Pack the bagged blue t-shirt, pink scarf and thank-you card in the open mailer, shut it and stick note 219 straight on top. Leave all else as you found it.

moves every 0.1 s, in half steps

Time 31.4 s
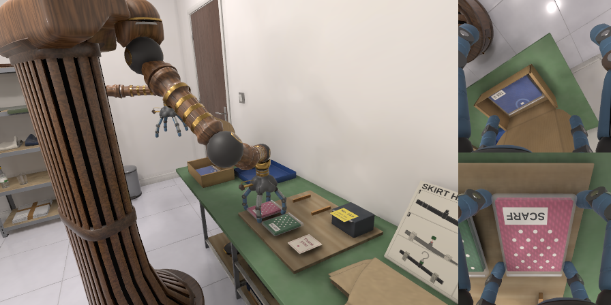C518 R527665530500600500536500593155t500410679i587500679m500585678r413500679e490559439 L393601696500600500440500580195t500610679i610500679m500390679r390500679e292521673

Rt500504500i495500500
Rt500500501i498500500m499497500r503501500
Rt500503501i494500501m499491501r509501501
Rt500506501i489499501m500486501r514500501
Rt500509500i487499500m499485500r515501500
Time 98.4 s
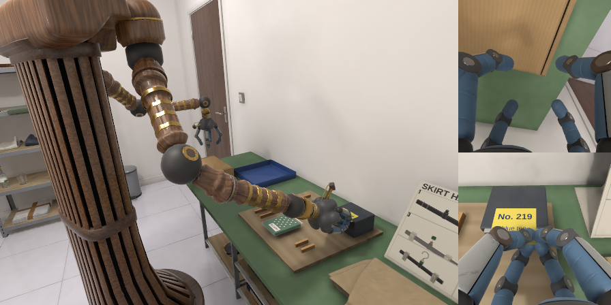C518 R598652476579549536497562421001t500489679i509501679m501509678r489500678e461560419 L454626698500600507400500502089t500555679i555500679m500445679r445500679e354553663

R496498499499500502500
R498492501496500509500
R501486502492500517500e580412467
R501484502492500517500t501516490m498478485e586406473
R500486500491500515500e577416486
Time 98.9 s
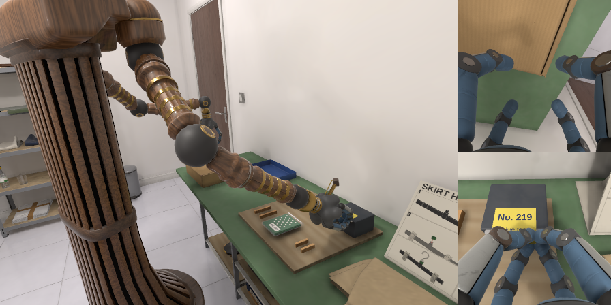C518 R599650476574559533491557419000t500490679i509502678m501509678r489500678e473546413 L455626698500600507400500502089t500555679i555500679m500445679r445500679e354553663

R500484500493500514500e557438495
R499484498495500512500t501516490i478496486e532464498
R499482498496500509500e512484497
R495480497498500507500e497496495
R489476497500500500500t501516490i478496485r522502485
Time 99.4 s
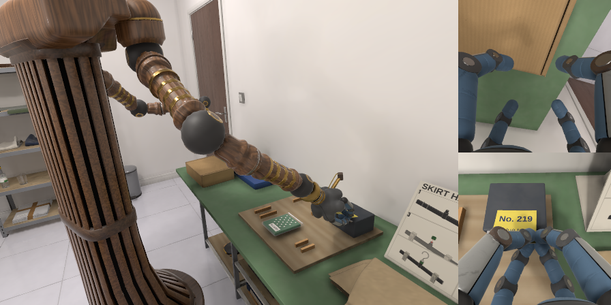C518 R599647476569566530486553417000t500490678i509502678m501509678r489500678e478537411 L454626698500600507400500502089t500555679i555500679m500445679r445500679e354553663

R487478497503500495500
R491486498
hold
Rt501516489i479495485m498479486
Rt501516489
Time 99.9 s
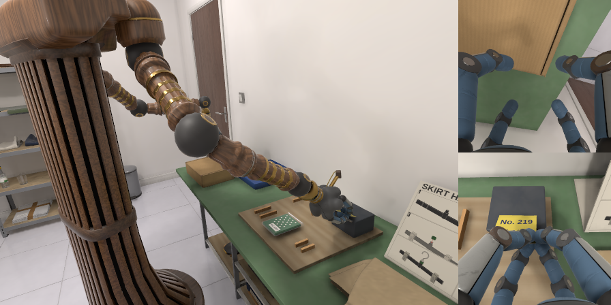C518 R597644475570564531487554417000t500490678i509502678m501509678r489500678e474538409 L454626698500600507400500502089t500555679i555500679m500445679r445500679e354553663

R498498501t501516490i479495487m498479487
R496496501t501516490 Lt500498500i498500500m500502500r502500500
R488480501501500496500t501516490i479495486 Lt500493500i492500500m500508500r508500500
R476460502502500491500t502517489e471496483 Lt500488500i488500500m500513500r512500500
R460460521502500493500t502517489m497480486e462502483 Lt500488500i487500500m500513500r512500500
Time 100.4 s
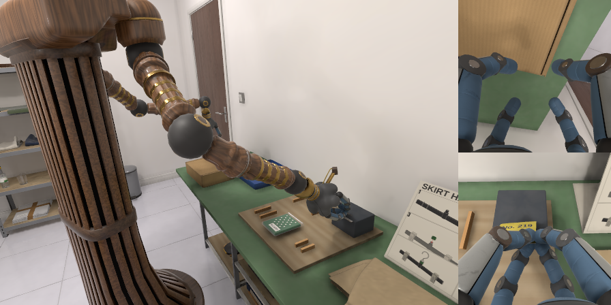C518 R594639476572562531489555418000t500490678i509502678m501508678r489500678e471538407 L455626698500600507400500502071t500545679i546500679m500455679r454500679e354553663

R448472547503498495500t502517489r522502485e461518492 Lt500488500i487500500m500513500r513500500
R438484570t502517489i480495486e461534502 Lt500488500i487500500m500513500r513500500
R432488580t502517490m497480487e465538507 Lt500488500i487500500m500513500r513500500
R430490587t502517489r522503485e468540513 Lt500494498i491500497m500509497r509500497
R430492587t502517489i479494486e472542518 Lt500499500i498500499m500502499r502500499
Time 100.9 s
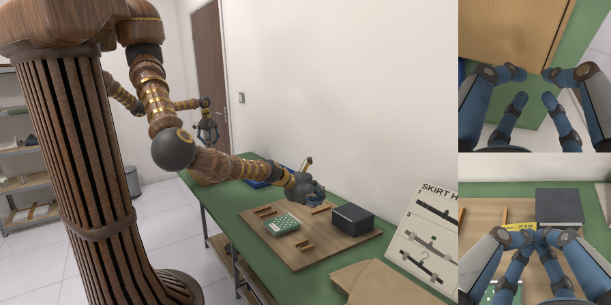C518 R577635497573560533490557418000t500490678i509502678m501508678r489500678e460546407 L454626698500600507400500502037t500529678i528500678m500472678r472500678e354553663

R429494585500498500500t502517489e473544522 Lt500499500i497500499m500503499r503500499
R429494585t502517489e483538521 L498498499t500489495i484500493m500516493r516500493
R429494585t502517489i480494487e501526520 Lt500499500i501500501m500499501r499500501
R429494585t502517489e502530524 Lt500499500i499500500m500501500r500500501
R430496587t502517489e492542533 Lt500493498i491500496m500509496r509500496
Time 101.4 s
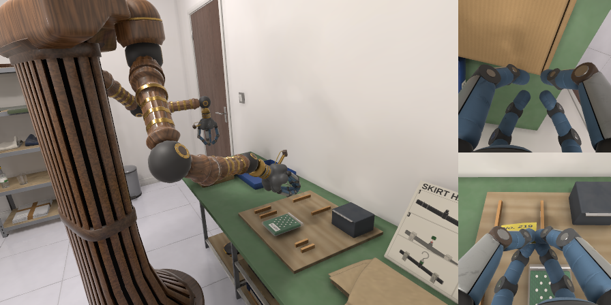C518 R558634520573560533491556418000t500490678i509502678m501508678r489500678e455555412 L455626698500600507400500502028t500525677i523500677m500477677r476500677e354553663

R430496587t502517489e499540535 Lt500503501i503500501m500497501r497500501
R430496587500498500500t502517489e519528534 Lt500497499i495500498m500505498r506500498
R429498585t502517489 Lt500505503i508500504m500491504r492500504
R429498585t503517489e518538545
R430498587t503517489e533532547
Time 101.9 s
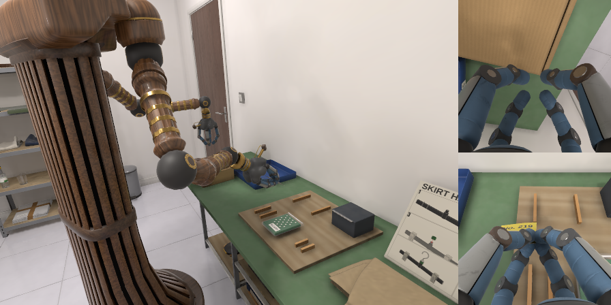C518 R540634543572560534491556418000t500490678i509502678m501508678r489500678e456565422 L455626698500600507400500502031t500526679i525500678m500475678r475500678e354553663

R430498587t503517489i480493487
R429500585501498502500t503517489
R429500585t503517489
R430500587t503517489m496481487
R430500587t503517489
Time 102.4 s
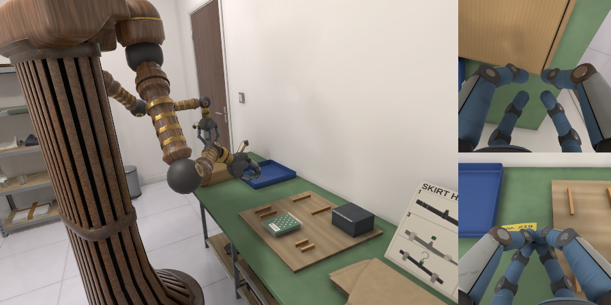C518 R521634567572561534491557418000t500490678i509501678m501509678r489500678e458577438 L454626698500600507400500502033t500527679i526500678m500474678r474500678e354553663

R429500585t503517489r523504485
R431500584500498500500t503517489m496481488
R429502585t503517489i481493488m499478485r522504485
R429502585t503517489
R431500584t503518489i481494488r521500487
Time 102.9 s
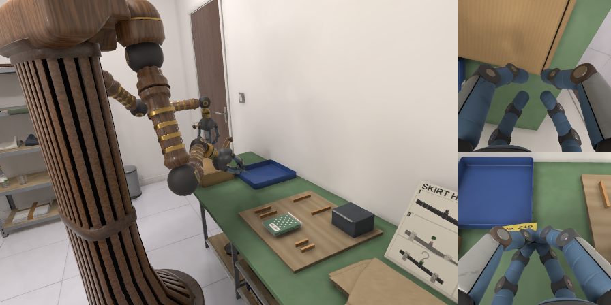C518 R502635591571561535492556418000t500490678i509501678m502509678r490501678e452589459 L454626698500600507400500502033t500527679i526500678m500473678r474500678e354553663

R429500585t503518488m497478485r521500486
R429502585500498500500t503518488
R431502584t503518488i480494486
R431500584t503518488
R429500583t503518489i481493488r521501486
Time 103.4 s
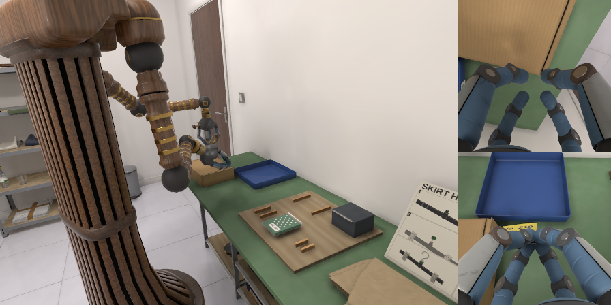C518 R483635614571561535492556418000t500490678i509501678m502508678r490500678e440597483 L454626699500600507400500502033t500527679i526500678m500473678r474500678e354553663

R431502582500498500500t503518488
R433502582t503518488 L503506487
R431500582t503518488i480493487 L510514475498502501500
R431500582t503518488 L514520467496502501500
R431500582501498502500t503518489i481493488 L514520467496502501500
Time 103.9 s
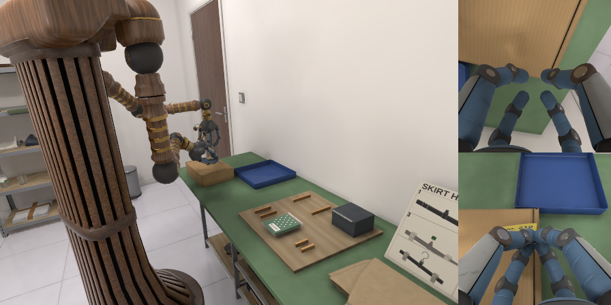C518 R466636636571561535493556417000t500490678i509501678m502508678r490500678e425598507 L456629695500600506400500503033t500527679i526500678m500473678r474500678e356554662

R431500582t503518489 L514520465496502501500
R433500582t503518489r521502486 L514518467496502501500
R446508570t503518488 L514520467
R462518553t503518488 L514520467498502501500
R483530531t503518488 L514520465496502501500e517502493
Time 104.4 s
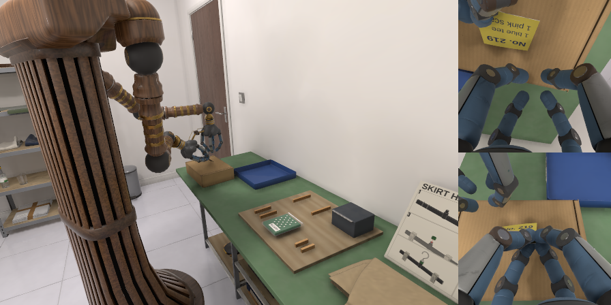C518 R451639656571561535493556417000t500490678i509501678m502508678r490500678e412594527 L460636686499600502400499505033t500527679i526500678m500473678r474500678e360557658

R499536511t503518488i481492488 L514518467496502501500
R503536497t503518488 L514518467496502501500
R496530493t503517489i478499485m497478485r520501487 L512518468496502501500
R494518493t503516489 L507512480
Rt503517489i477498484r521501486
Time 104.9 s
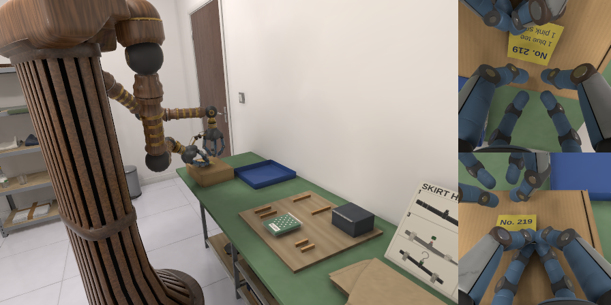C518 R450647657570561536493556417000t500490678i509502678m502508678r490500678e412593529 L463641679498600499400498506033t500527679i526500678m500473678r474500678e363558656

Rt503517489
R499498498t503517490r521502486
Rt503516489i478497485
Rt503516489
R501498496t503516490 L501496496
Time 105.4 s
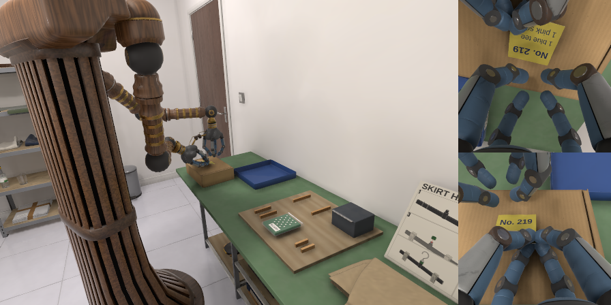C518 R450647658570562536493556417000t500490678i509502678m502508678r490500678e412593529 L463641679498600499400498506033t500527679i526500678m500473678r474500678e363558656

R503498495t503516490i477496485 L502496493
Rt503516490
Rt503516490
Rt503516490
Rt503516490
R501498496500498500500t503516490r522503486 L497504497
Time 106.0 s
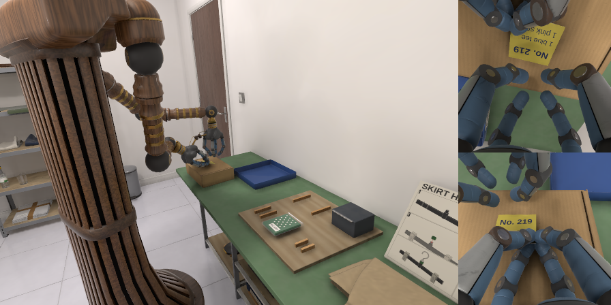C518 R450647657570562536493556417000t500490678i509502678m502508678r490500678e412594528 L463641678498600499400498506033t500527679i526500678m500473678r474500678e363558656

R502498493500492500500t503516490 L490518492500502500500
R504498493500490500500t503516490m498478485r521503486 L482530488
Rt503516490i477495484 L480532487
R501498498t503516490 L485528490
Rt503516490m497479486r522503485 L490524494
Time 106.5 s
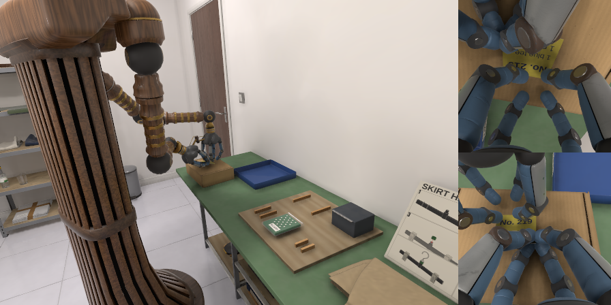C518 R450647657568562539497556417000t500490678i509502678m502508678r490500678e413595525 L460648677498600499400498507033t500527679i526500678m500473678r474500678e360562654

Rt503516490i478495485 L497520497
R504498499t503516490m498478485 L501518498
Rt503516490 L501514496
Rt503516490i477495484 L499510496i501500501
Rt502510494i486497491m499486492r513502492
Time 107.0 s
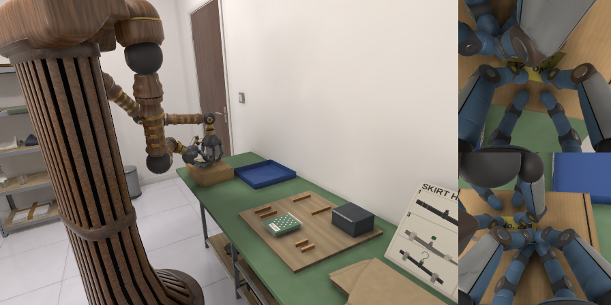C518 R451647657568562539497556417000t500490678i509502678m502508678r490500678e413594526 L459651676498600499400498507033t500526679i526500678m500474678r474500678e361563652

Rt500502499i498499499m500498499r502500499 Lm500499501
Rt500499500i501500500m500501500r499500500 Lr499499501
Rt500499500i501500500m499501500r499500500
Rt500498499i502500499m499502499r498500499 Li502500501
Rt500498499i502500499m499502499r498500499
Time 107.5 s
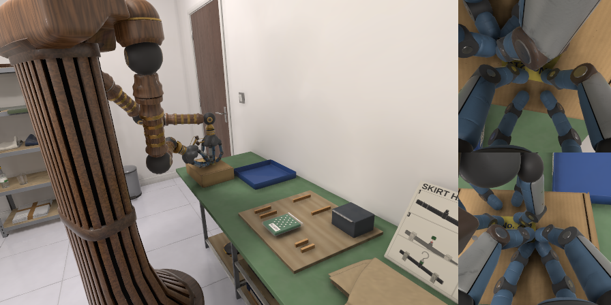C518 R451647657568562539497556417006t500487678i513501679m501512678r487501678e413594526 L459651677498600499400498507033t500527679i526500678m500474678r474500678e361563652

Ri503500499m500502499r497500499
Rt500499500i502500500m500502500 Li502499501m500499501
Rm500501500r498500500 Lm500498502
Lt500501501r498499502
Ri499501500m501499500r499500501 Li503499502
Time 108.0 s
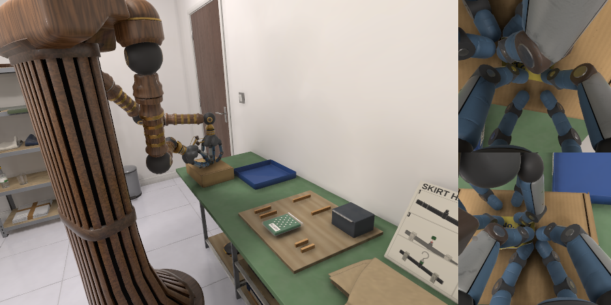C518 R451647657568562539497556417009t500486678i515501678m501514678r484501677e413594526 L459651677498600499400499507032t500527679i526500679m500474679r474501679e361563652

hold
R501498498r500500501
Lr497498501
R499498498r501500500
R497498495 Lm500497501
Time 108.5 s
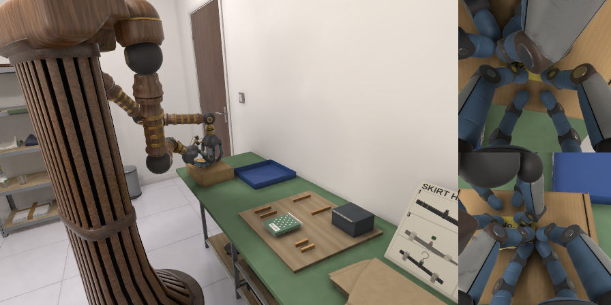C518 R451647657568562539497556417009t500486678i515502679m502514678r484501678e413594526 L459651677499600499400499507032t500526679i526500679m500474679r474500679e361563652

R494498493
R494500491r501499499 Lm500496502
R492498492r502499498 Li503500501r497498501
R491496490r504500498
R491496490 Li503499501
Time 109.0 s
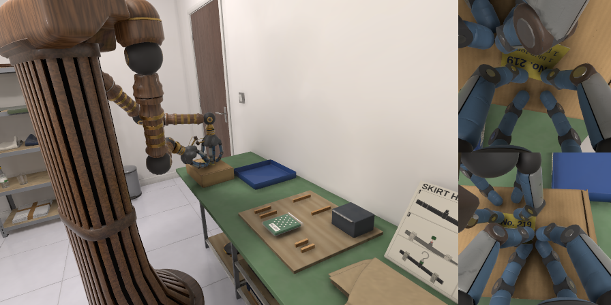C518 R449647655568562539497556417009t500486678i515502679m502514678r483499679e414595524 L459651677498600499400498507032t500526679i527500679m500474679r474500679e361563652

R491498490r504501498 Lt500502500
R491500488 Lr497499502
R488500487r504501497 Lm501495502
R486498487
R486498487r503501498
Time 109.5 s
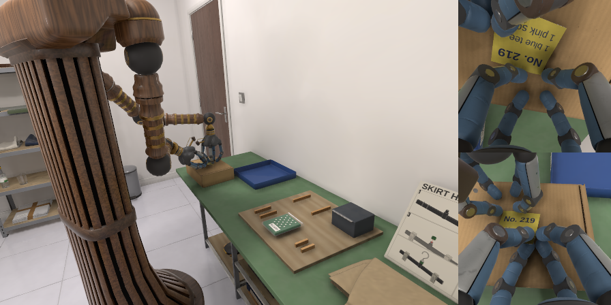C518 R446647652568562539497556417009t500486678i515502679m502514678r487500676e414595522 L459651677499600499400499507034t500528679i528499679m500474678r474500679e361563652

R486498485r501501500 Lt500499500r496499502
R485498483 Li502501501
R483500482 Li501501501r495499502
R485500483r499500501 Lm500494503
R489498488
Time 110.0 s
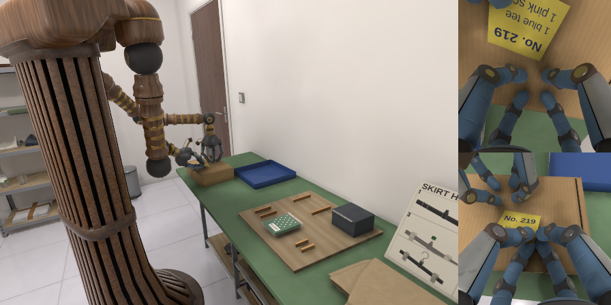C518 R441647648568562539497556417009t500486678i515502679m502514678r487501677e415596519 L459651677499600499400499507033t500527679i527499679m500474679r474500679e360563652

R494498493r499500501
Rr499500501
Li501502501
Rr499500500 Lr495500502
Lm500493503
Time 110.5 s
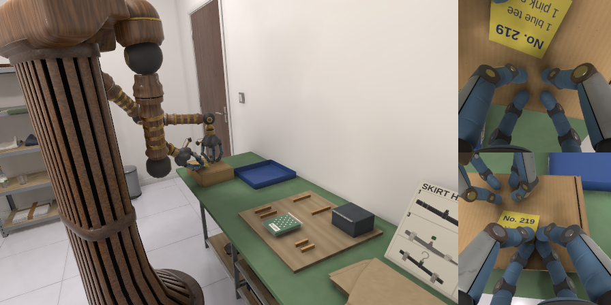C518 R441647648568562539497556417009t500486678i515502679m502514678r485501678e415596519 L459651677499600499400499507033t500527679i527499679m500474679r473500679e360563652

Rr499499500
L499496496
L499480496e498490509
R507498502500498500500 L500468494503500497500i500501500r498500501e488490511
R512498507500496500500 L502462491504500493500i499499499m500502499r503500499e481498507
